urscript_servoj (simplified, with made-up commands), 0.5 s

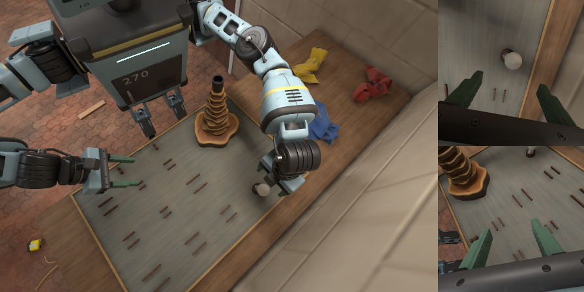R joints 127 70 -106 122 -60 49 -34, 423 -194 204, 17 68 -71, 97 -24 0, 62. L joints 124 5 -125 35 -53 86 120, 652 154 185, 0 0 -100, 99 12 0, 85. Torso joints 475. Base. Camera 695 -85 794, -33 24 -91, 51 86 4
right: servoj([2.2218, 1.2289, -1.8543, 2.1335, -1.0404, 0.8575, -0.5932])
right: rq_move(112)
left: servoj([2.1669, 0.0792, -2.1885, 0.6064, -0.9210, 1.5084, 2.1004])
left: rq_move(57)
set_torso([0.475])
set_base([0.000, 0.000, 0.0000])

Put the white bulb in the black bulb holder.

right: servoj([2.2238, 1.2301, -1.8533, 2.1347, -1.0403, 0.8586, -0.5924])
left: servoj([2.0521, 0.1027, -2.1816, 0.6498, -0.9842, 1.3823, 2.1227])
left: rq_move(131)
